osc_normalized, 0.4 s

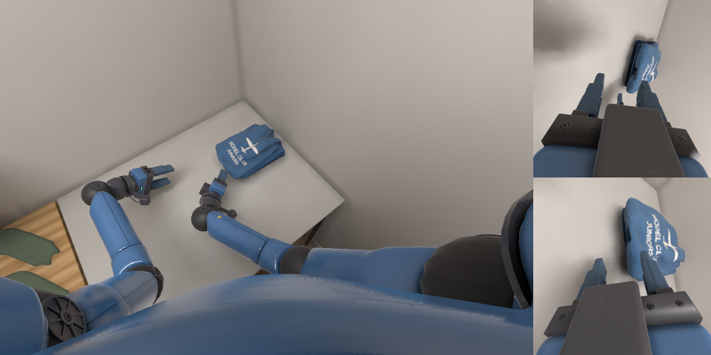R 542 120 855, 85 -13 -50, 35 -57 74, 55. L 559 301 896, 53 -64 -55, 29 -48 83, 54. Base. Camera 96 -7 1641, 48 -5 -87, -11 -99 0

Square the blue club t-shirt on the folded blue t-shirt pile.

[0.018, -0.043, -0.024, 0.000, 0.000, 0.000, -0.18, 0.247, -0.315, -0.105, -0.001, 0.004, 0.003, -0.21, 0.000, 0.000, 0.000]
